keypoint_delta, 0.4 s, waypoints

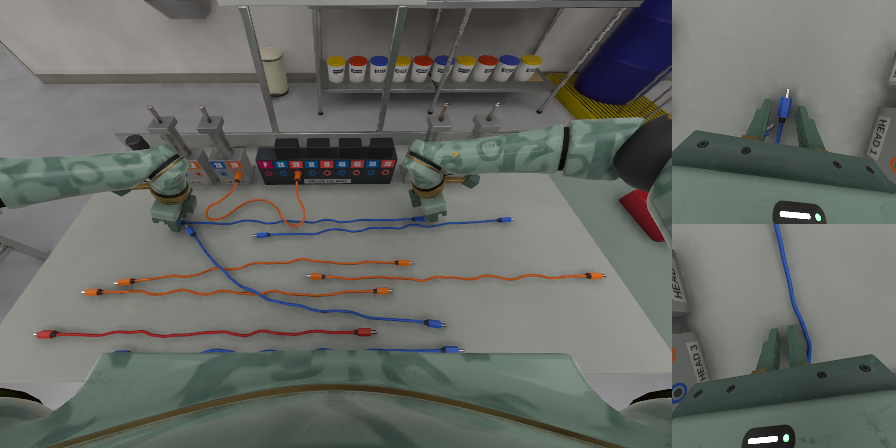R 263 504 343, 41 91 0, 2 -1 -100, 12. L -420 503 322, -41 91 -2, -2 1 100, 34. Base. Head 0 58. Camera 520, 0 85 53, 100 0 0

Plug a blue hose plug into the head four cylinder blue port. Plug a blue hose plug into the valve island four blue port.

R490499493499501524499500476 L500499500501501500501501500 B500500500
